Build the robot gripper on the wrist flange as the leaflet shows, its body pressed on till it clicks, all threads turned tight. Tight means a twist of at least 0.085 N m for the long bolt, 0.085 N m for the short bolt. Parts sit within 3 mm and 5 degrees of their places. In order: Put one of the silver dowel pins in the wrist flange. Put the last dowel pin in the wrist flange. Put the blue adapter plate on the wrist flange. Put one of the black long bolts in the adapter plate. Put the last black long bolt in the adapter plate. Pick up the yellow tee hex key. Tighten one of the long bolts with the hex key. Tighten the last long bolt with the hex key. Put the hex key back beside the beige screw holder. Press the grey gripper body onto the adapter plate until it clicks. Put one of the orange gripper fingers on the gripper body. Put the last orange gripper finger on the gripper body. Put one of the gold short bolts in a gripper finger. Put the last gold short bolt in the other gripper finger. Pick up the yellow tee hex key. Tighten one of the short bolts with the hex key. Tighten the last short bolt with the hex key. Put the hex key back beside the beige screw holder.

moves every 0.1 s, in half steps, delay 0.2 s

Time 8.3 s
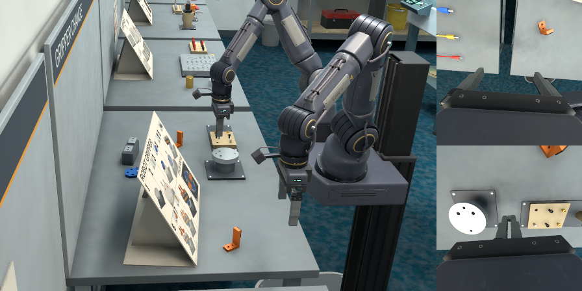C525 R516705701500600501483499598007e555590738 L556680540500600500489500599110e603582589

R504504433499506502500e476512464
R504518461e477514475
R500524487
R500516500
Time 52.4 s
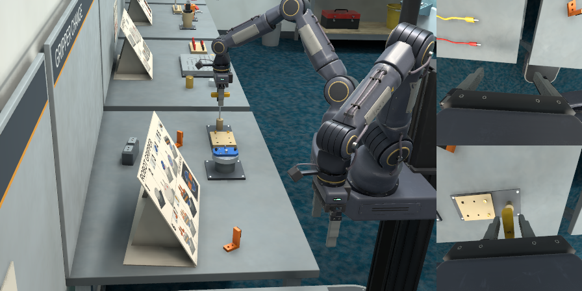C525 R516699764502600499489502599040e578599744 L575680520500600500489500599110e622582569

hold
hold
hold
hold
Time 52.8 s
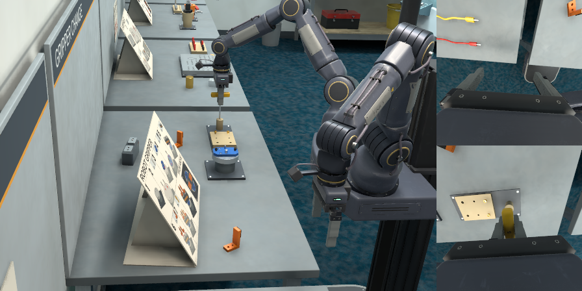C525 R516700764502600499489502599018e578599744 L575680520500600500489500599110e622582569

hold
R503478500
R503454500
R500426500
R501410493500494500500
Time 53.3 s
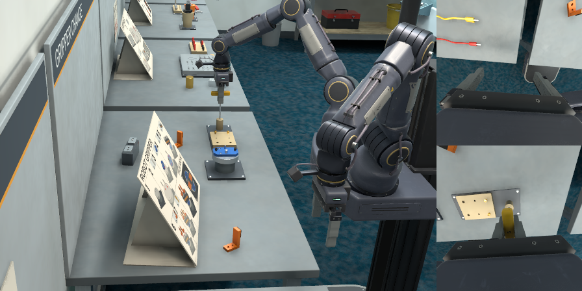C525 R516697764502600499489502599017e579598744 L575680520500600500489500599110e622582569

R500418466500468500500
R499438433500438500500
R500466411500416500500
R499484399499404502500
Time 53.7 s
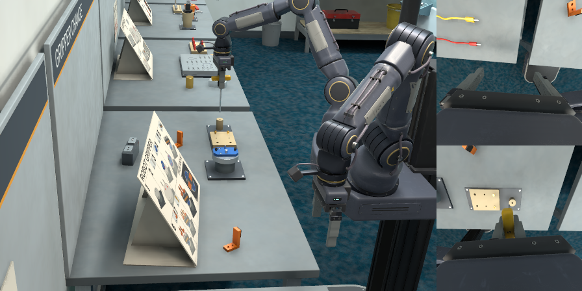C525 R516681761502600499479502598017e584593741 L575680520500600500489500599110e622581569

R498492394499400502500e507494495
R499494397499402502500
R498492394499400502500
R497492395499402502500
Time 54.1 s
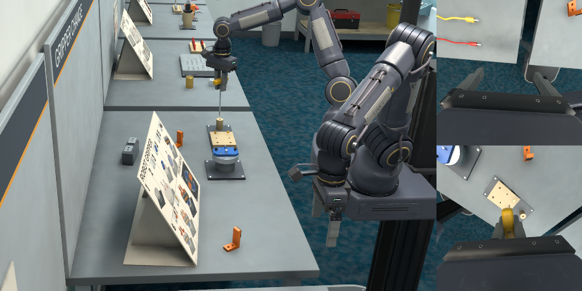C525 R515677737501600500416501555017e588589738 L575680520500600500489500599110e622582569

R498492394499400502500
R499494397499402502500
R499494397500402500500
R497492395499402502500
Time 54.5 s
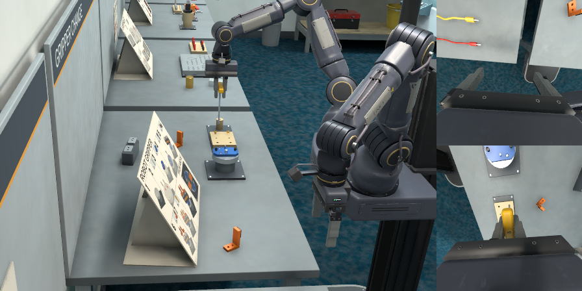C525 R515675717501600500400501492017e586589736 L575680520500600500489500599110e622581569

R497492398499404502500
R497494398499404502500
R498500404500408500500
R500510416500420500500
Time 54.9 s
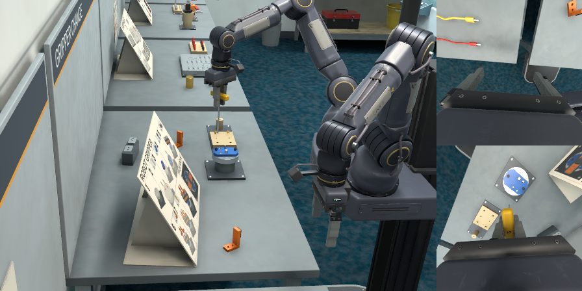C525 R514674691500600500439500421017e578592733 L575680520500600500489500599110e622581569

R500522448499450502500
R501528480499480502500
R503518497
hold
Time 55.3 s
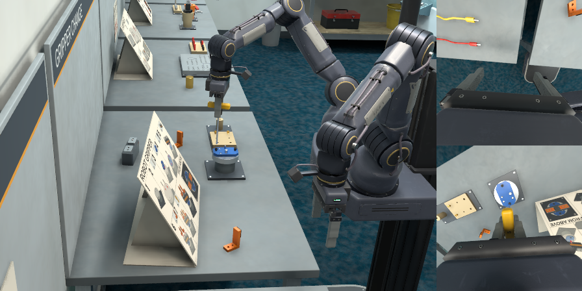C525 R513677676500600500483500401017e569596728 L575680520500600500489500599110e622581569

R502498504
hold
hold
hold
R502502501
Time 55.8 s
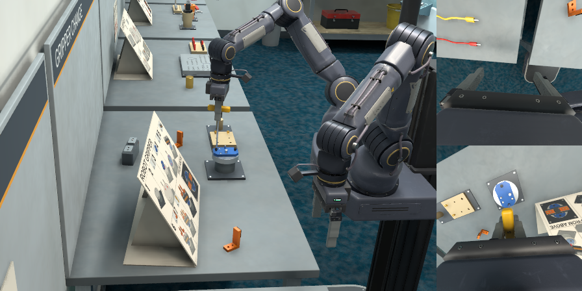C525 R514679676500600500484500401017e568597728 L575680520500600500489500599110e622581569

R500506503
R500510503
R503510503
R503508503
hold
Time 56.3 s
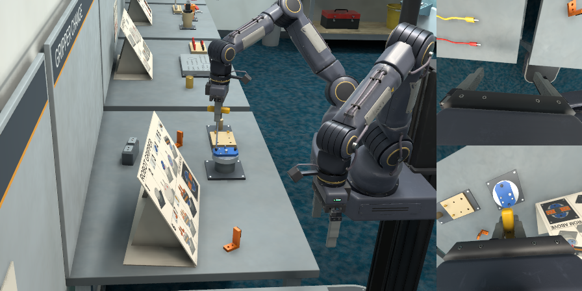C525 R513680676500600500484500401017e568597728 L575680520500600500489500599110e622581569

hold
R502502501500548500500
R502502501498598499500
R502502501500618500500
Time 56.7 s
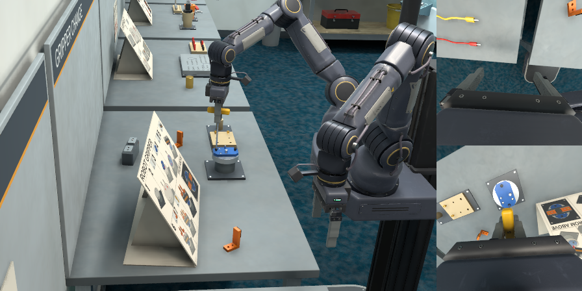C525 R513681677500600500484500401017e568598728 L575680520500600500489500599110e622581569

R503502500500618500500
R503502500500618500500
R502502501500620500500e506490484
R503502503500620500500
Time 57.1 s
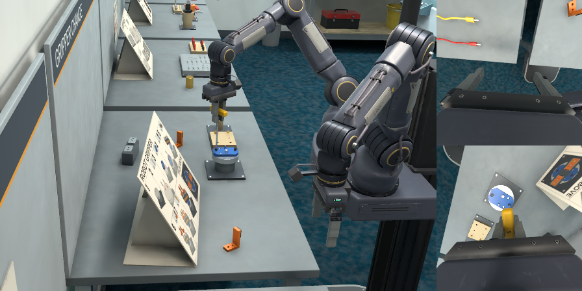C525 R513681677500600500419500441017e570594724 L575680520500600500489500599110e622581569

R503502503498620499500
R503502503500620500500
R503502500500618500500
R503502500500618500500
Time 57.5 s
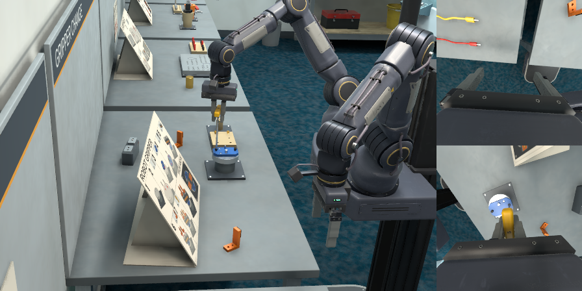C525 R513681677500600500404500526017e572592720 L575680520500600500489500599110e622581569

R503502500500620500500
R503502503498620499500
R503502503498618499500
R504502501500618500500
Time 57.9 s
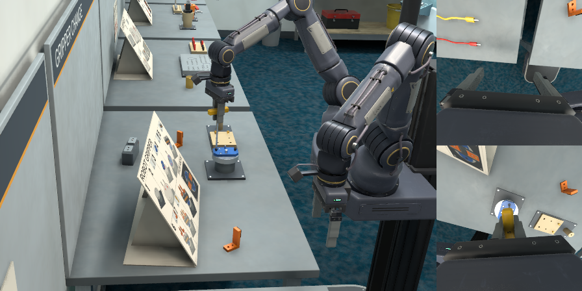C525 R513681676500600500459499591017e574589714 L575680520500600500489500599110e622581569

R503502500500620500500
R503502500498618499500
R502502501498618499500
R504502501500616500500
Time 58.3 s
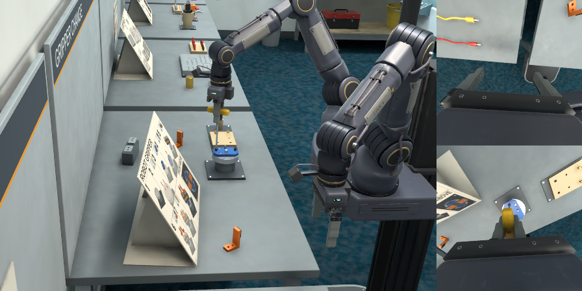C525 R513681677499600500534500594017e576587709 L575680520500600500489500599110e622581569

R504502501500620500500
R504502501500620500500
R503502500498620499500
R503502500500618500500
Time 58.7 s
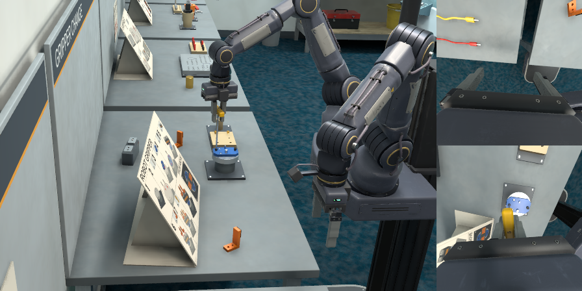C525 R513681677500600500594500534017e578586703 L575680520500600500489500599110e622581569

R503502500500608500500e505500475
R502494501500562500500
R502488501498502499500
R502488501500444500500
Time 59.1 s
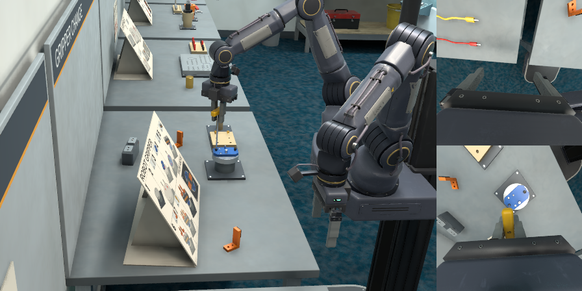C525 R513681677500600500581500442017e579585697 L575680520500600500489500599110e622582569

R503494503500404500500
R503498503500388500500
R503498503500388500500
R502498501500386500500
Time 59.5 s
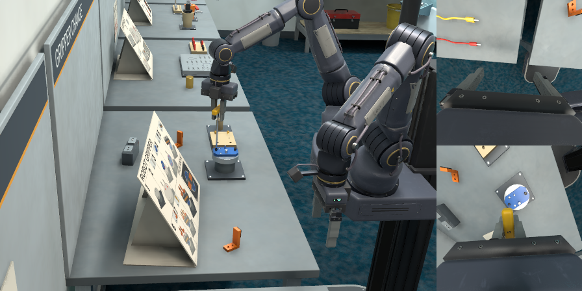C525 R513680676500600500596500471017e579585700 L575680520500600500489500599110e622582569

R502498501500386500500
R502498501500384500500
R503500503498386499500
R502500501498388499500
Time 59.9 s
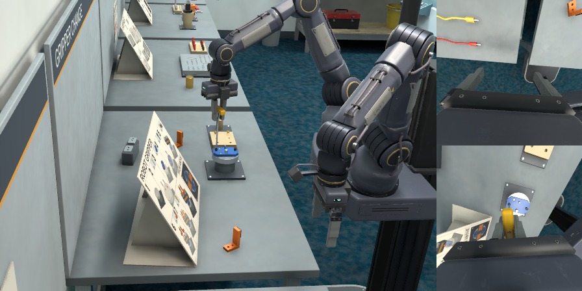C525 R513679677500600500585500553017e577586706 L575680520500600500489500599110e622582569

R502498501500386500500
R502498501500382500500
R503498503500386500500
R502500501500384500500
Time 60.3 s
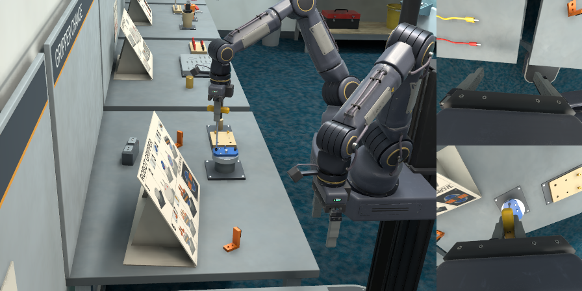C525 R513680676500600500514500599017e575588711 L575680520500600500489500599110e622582569

R502500501500388500500
R502498501500386500500
R503498503500386500500
R503498503499386502500
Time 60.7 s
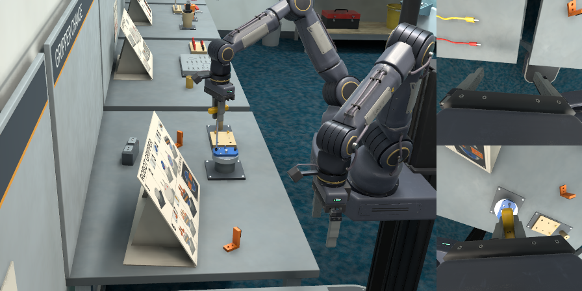C525 R513680676500600500434500575017e574590716 L575680520500600500489500599110e622582569

R502500501499386502500
R502498501500384500500
R502498501500384500500
R502500501500386500500
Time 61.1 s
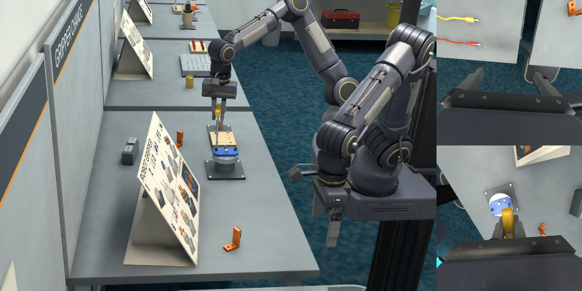C525 R513680677500600500400500499017e572592720 L575680520500600500489500599110e622582569

R503500503502384501500e486518525
R502498501500384500500
R502500501500392500500
R502506501500434500500
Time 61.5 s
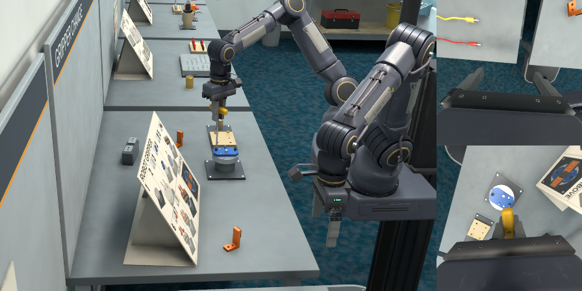C525 R513680677500600500436500423017e569595725 L575680520500600500489500599110e622582569

R503512500499478502500
hold
hold
hold
